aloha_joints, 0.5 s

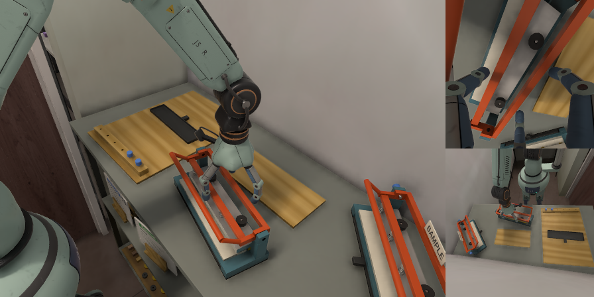R joints 17 28 111 3 36 -7, 437 -140 96, 1 0 -100, 97 -23 1, 110, tips 0 -64 147, 55 31 147, -54 31 147. Torso joints 304. Base. Camera 97 -504 614, 50 59 -63, 77 -63 3
[0.305, 0.486, 1.931, 0.054, 0.622, -0.117, 0.78, 0.000, -0.064, 0.147, 0.055, 0.031, 0.147, -0.054, 0.031, 0.147, 0.304, 0.000, 0.000, 0.000]

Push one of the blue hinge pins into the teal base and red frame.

[0.302, 0.449, 1.931, 0.051, 0.659, -0.110, 0.61, 0.000, -0.052, 0.147, 0.044, 0.026, 0.147, -0.044, 0.025, 0.147, 0.304, 0.000, 0.000, 0.000]
